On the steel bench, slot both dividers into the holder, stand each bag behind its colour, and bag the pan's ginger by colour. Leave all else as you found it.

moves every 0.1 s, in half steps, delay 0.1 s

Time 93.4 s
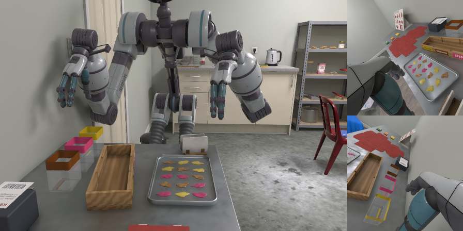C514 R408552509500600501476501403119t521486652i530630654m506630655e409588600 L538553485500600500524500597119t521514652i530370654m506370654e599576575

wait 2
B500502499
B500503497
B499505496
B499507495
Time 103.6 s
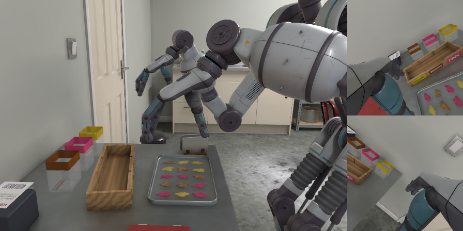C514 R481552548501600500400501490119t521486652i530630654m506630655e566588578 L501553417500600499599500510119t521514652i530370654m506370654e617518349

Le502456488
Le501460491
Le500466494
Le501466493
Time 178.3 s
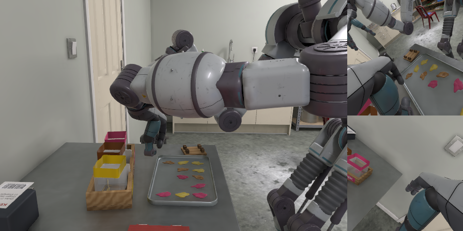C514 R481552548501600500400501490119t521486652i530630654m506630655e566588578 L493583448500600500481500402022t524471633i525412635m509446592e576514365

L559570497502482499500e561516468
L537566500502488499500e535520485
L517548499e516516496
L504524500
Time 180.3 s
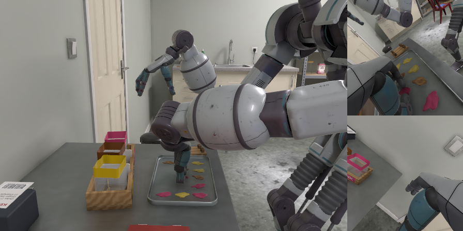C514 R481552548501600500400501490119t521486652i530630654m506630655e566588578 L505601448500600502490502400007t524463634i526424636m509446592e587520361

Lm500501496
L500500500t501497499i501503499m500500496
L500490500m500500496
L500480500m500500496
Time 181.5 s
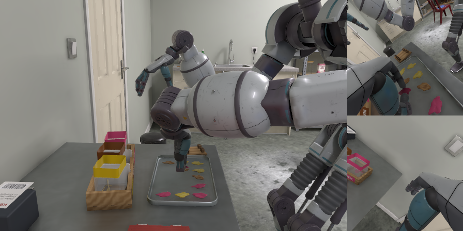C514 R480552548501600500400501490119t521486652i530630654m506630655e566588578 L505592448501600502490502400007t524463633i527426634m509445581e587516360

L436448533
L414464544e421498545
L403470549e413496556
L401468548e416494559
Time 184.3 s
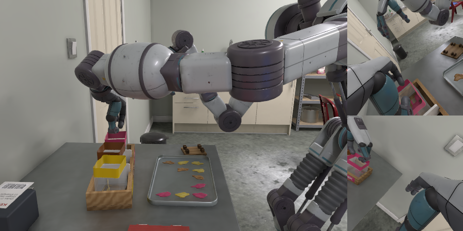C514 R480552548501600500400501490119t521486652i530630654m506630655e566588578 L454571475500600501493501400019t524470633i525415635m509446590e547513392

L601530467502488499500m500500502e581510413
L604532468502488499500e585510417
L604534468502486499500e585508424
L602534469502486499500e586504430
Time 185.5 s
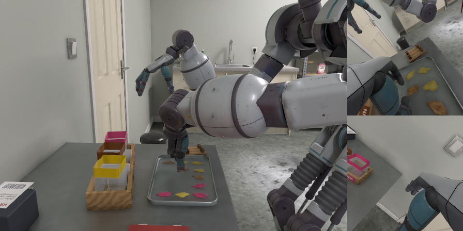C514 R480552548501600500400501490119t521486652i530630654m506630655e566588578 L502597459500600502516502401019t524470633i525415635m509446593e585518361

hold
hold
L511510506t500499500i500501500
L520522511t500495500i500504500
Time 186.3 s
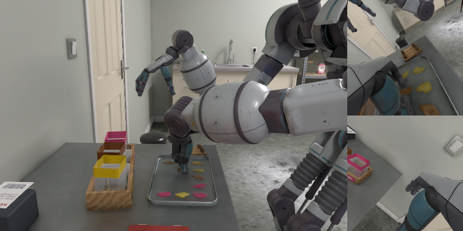C514 R481552548501600500400501490119t521486652i530630654m506630655e566588578 L506601461500600502516502401012t524465633i526419635m509446593e587520361

Lt500498500i500504500
Lt500497500i500504500
Lt500497500i500504500
Lt500497500i500504500
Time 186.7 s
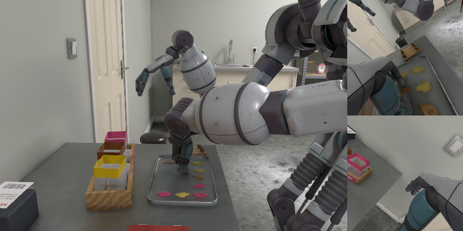C514 R480552548501600500400501490119t521486652i530630654m506630655e566588578 L506601461500600502516502401007t524462633i526424635m509446593e587520361

Lt500500499i500501500
Lt501498498i501502498m500500497
Lm500501496
Lt500496499i500504499m500500496
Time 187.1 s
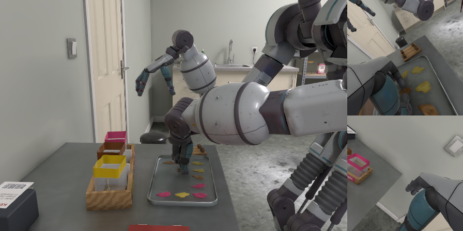C514 R480552548501600500400501490119t521486652i530630654m506630655e566588578 L506601461500600502516502401006t525462633i527425634m509446590e587520361

L500492500m500500496
L500480500m500500496
L498458501m500500496e500478494
L498448501m500500496e498474494
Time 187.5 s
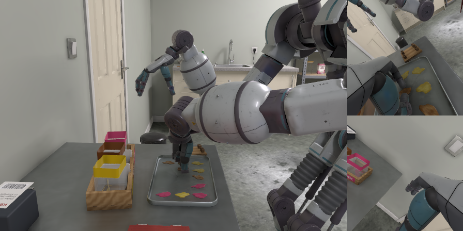C514 R480552548501600500400501490119t521486652i530630654m506630655e566588578 L506599461500600502516502401005t524462633i527426635m509446586e587518360

L500462500
L502488499t501496499i501504499m500499497
hold
hold
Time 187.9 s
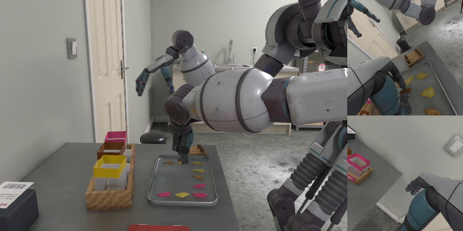C514 R481552548501600500400501490119t521486652i530630654m506630655e566588578 L506592461499600502516502401005t524461633i527427636m509445581e587516359

L483476496
L465452493
L438450487
L419464482e453490524
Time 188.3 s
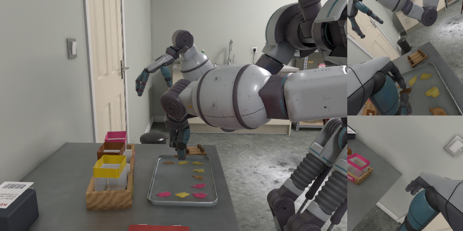C514 R481552548501600500400501490119t521486652i530630654m506630655e566588578 L499585460499600502516502401005t524461633i527427636m509445581e584514361

L404468477
L401468476
L405468479
L405466479e441490540
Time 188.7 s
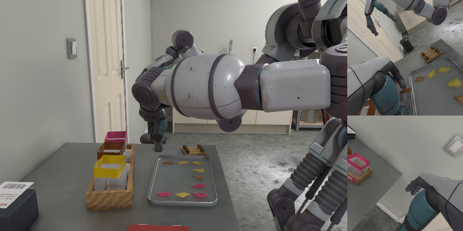C514 R480552548501600500400501490119t521486652i530630654m506630655e566588578 L480578455500600502516502401005t524461633i527427636m509445581e572514368

L405468479e438486543
L402468478498498501500e438486545
L407476478e440490549
L416482481
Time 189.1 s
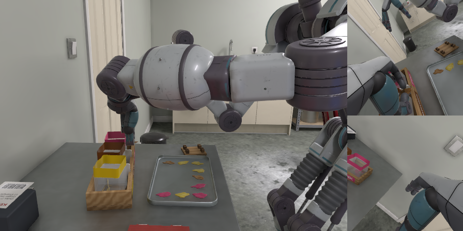C514 R481552548501600500400501490119t521486652i530630654m506630655e566588578 L460571451500600503516502401005t524461633i527427636m509445581e559511378

L445502488
L476520495
L495518498
hold
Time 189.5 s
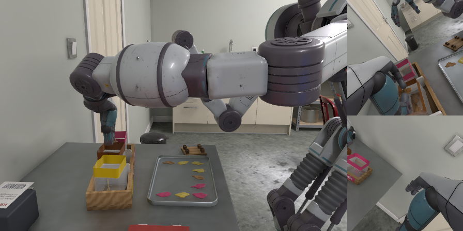C514 R480552548501600500400501490119t521486652i530630654m506630655e566588578 L450572449500600502517502401005t524461633i527427636m509445581e554512383

hold
L500502500
L500502500t501497499i500503498
L500500500t500499500i500501500
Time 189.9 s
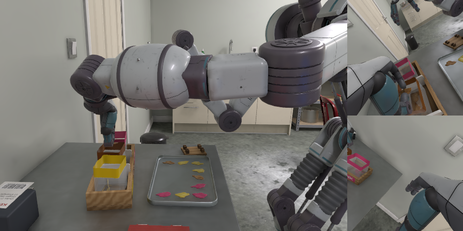C514 R481552548501600500400501490119t521486652i530630654m506630655e566588578 L450572448500600502517502401005t524461633i527427636m509445581e554512383

L500498500t500501500i500499500
L500496500
L500496500t500502500i500498500
L500494500t500503500i499494500m500501505
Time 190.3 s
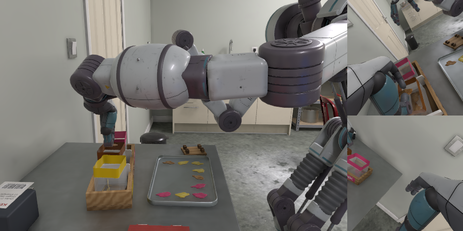C514 R481552548501600500400501490119t521486652i530630654m506630655e566588578 L450572448500600502517502401006t524462633i527426636m509445581e554512383

L504494498t500506500i499492500m500500507
L517492495t500509502i499490500m500500508
L537494491500496500500t500507500i499492500m500500506
L564508482500492500500t500503499m500500505e556496447
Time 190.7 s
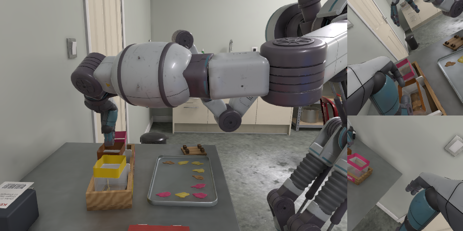C514 R480552548501600500400501490119t521486652i530630654m506630655e566588578 L452571448500600502517502401018t524470634i526416636m509446589e558512379

L584524474500490500500t500500499e575498435
L594534472500490500500e585504433
L597536473502490499500e587504438
L597534473502490499500e589502444
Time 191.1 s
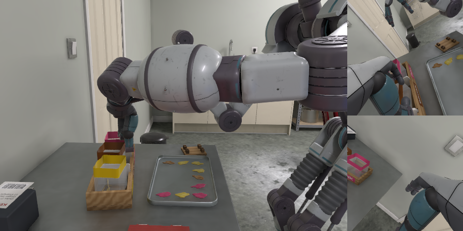C514 R481552548501600500400501490119t521486652i530630654m506630655e566588577 L473577442499600501525501403021t524471633i525413636m509446593e575512365

L595532474502490499500e589496448
L598536475501490497500e587494453
L597534473501488497500e588490457
L595534474502488499500e590488461
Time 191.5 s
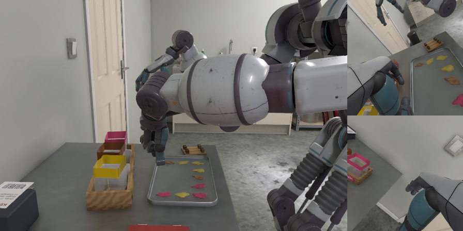C514 R481552548501600500400501490119t521486652i530630654m506630655e566588578 L491583437499600501532501405021t524471633i525413636m509446593e594510355

L593536474500490500500e588488466
L585540476500490500500e577488472
L571542479502492499500e563488480
L543538489
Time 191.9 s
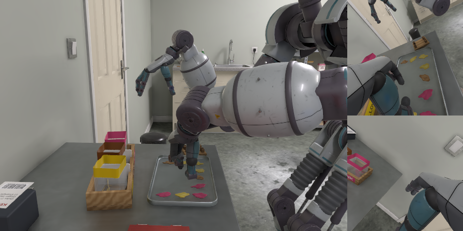C514 R481552548501600500400501490119t521486652i530630654m506630655e566588578 L510592431499600501540502408021t524471633i525413636m509446593e611507348

L517528495499498498500
L502518499
hold
hold
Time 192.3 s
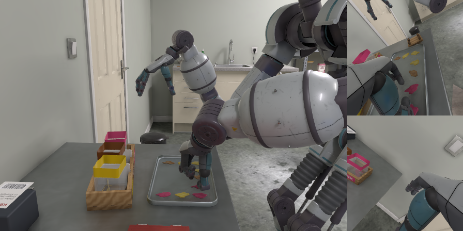C514 R480552548501600500400501490119t521486652i530630654m506630655e566588578 L514597430499600501541501409021t524471633i525413636m509446593e612508348

hold
L512512508t500498500i500502500
L522522517t500495500i500506500
L519524514
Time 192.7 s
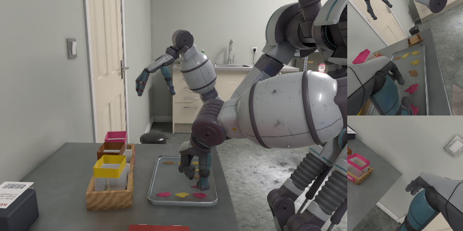C514 R481552548501600500400501490119t521486652i530630654m506630655e566588578 L515598432500600501541501409019t524470633i525414636m509446593e613509348

L509516507i501506500
Li501506500
Lt500499500i501506500
L500502500t500498500i501505500
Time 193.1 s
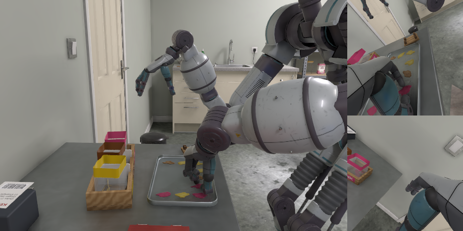C514 R481552548501600500400501490119t521486652i530630654m506630655e566588578 L517601433499600501541501409011t524466633i526422636m509446593e613509348

Lt500496500i501506500
Lt500496500i500505500
Lt500500499i500501499
Lt500498498i500502498m500500499
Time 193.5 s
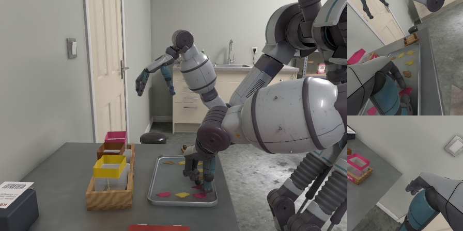C514 R481552548501600500400501490119t521486652i530630654m506630655e566588578 L517601433499600501541501409007t524464634i527427636m509446593e613509348

Lt501497498i501503498m500501496
Lt501496499
L500498500t500496499i500504499m500500496
L500490500i500504499m500500496
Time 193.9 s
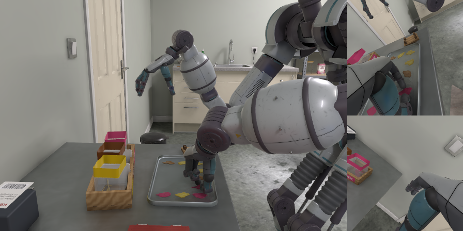C514 R480552548501600500400501490119t521486652i530630654m506630655e566588578 L517601433500600501541501409006t524463633i527428635m509446589e613509348

L500480500t500495499m500500496
L500462500
L499448498m500500496
L499462498
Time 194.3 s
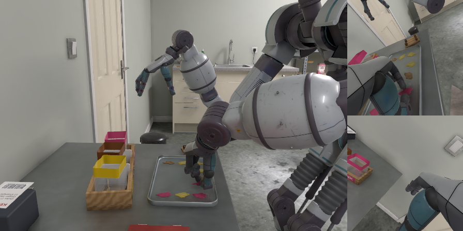C514 R480552548501600500400501490119t521486652i530630654m506630655e566588578 L517595433499600501541501409005t524463634i527428636m509446584e614507348

L500486500
Lm500499499
hold
L497496503
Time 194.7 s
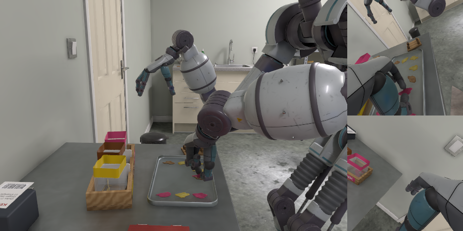C514 R480552548501600500400501490119t521486652i530630654m506630655e566588578 L517592433499600501541501409005t524462634i527428636m509445581e615506347

L485478511
L467458520
L443458534e445504514
L424470547e423510523
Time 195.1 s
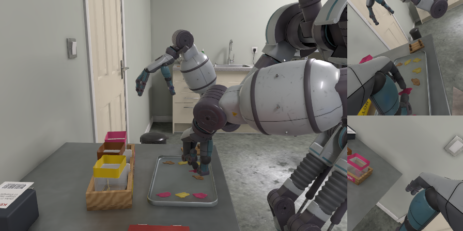C514 R481552548501600500400501490119t521486652i530630654m506630655e566588578 L513586436499600501541501409005t524462634i527428636m509445581e608507349

L414478553e413514530
L411476552
L414476553501500502500
L414474553
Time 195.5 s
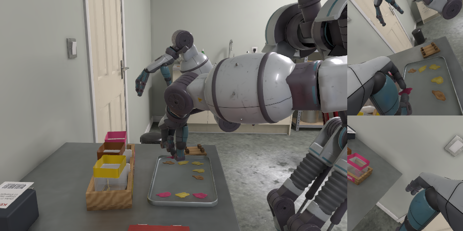C514 R480552548501600500400501490119t521486652i530630654m506630655e566588578 L494581447500600501541501409005t524462634i527428636m509445581e589510357

L414476553
L412476554e415502550
L412476554
L412476554
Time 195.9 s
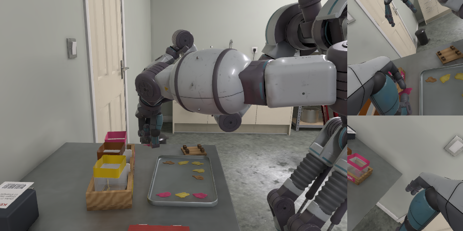C514 R481552548501600500400501490119t521486652i530630654m506630655e566588578 L475575459500600502541502409005t524462634i527428636m509445581e571512368

L414476555
L414476553e425494565
L416482552e429492568
L424492547e436498565
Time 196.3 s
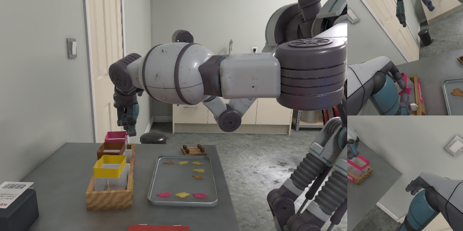C514 R480552548501600500400501490119t521486652i530630654m506630655e566588578 L457570470500600502541502409005t524462634i527428636m509445581e555511382

L450510531
L477520514
L496516500
hold
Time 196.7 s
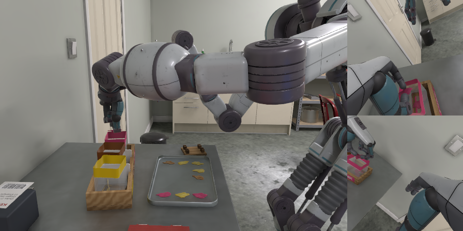C514 R480552548501600500400501490119t521486652i530630654m506630655e566588578 L447572476500600502541502409005t524462634i527428636m509445581e549513389

hold
hold
Lt501497498
L500498500t500499500i500501500
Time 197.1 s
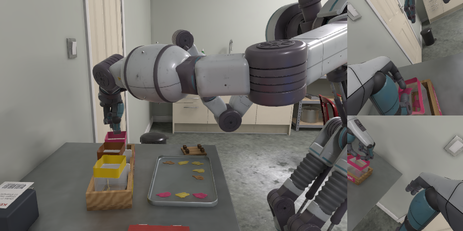C514 R480552548501600500400501490119t521486652i530630654m506630655e566588578 L448572476499600502541502409005t524462634i527428636m509445581e550513389

L500496500t500501500i500499500
L500496500
L500496500t500502500i500498500
L504494500t500503500i499494500m500501504
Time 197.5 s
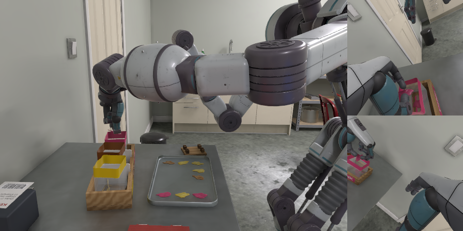C514 R481552548501600500400501490119t521486652i530630654m506630655e566588578 L448572476499600502541502409006t524463634i527427636m509445581e549513389

L521494498500506500500t500506500i499491499m500500507
L543498493500516500500t500508500i498489500m500500508
L572510490502526499500t500507501i499491500m500500507
L593524485502534499500t500503500e542514461
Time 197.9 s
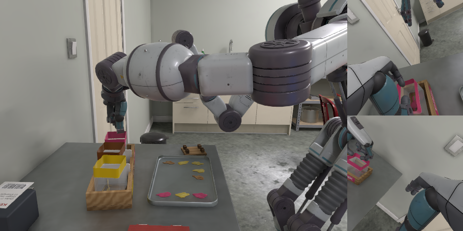C514 R480552548501600500400501490119t521486652i530630654m506630655e566588578 L454571475499600502534502406019t524470634i525416635m509446589e554514384

L602534484502538499500t500500499e546516459
L600536485504538498500t500499499e544518465
L597548488503538497500m500500501e541526472
L589556489501538497500t500499500e535526479
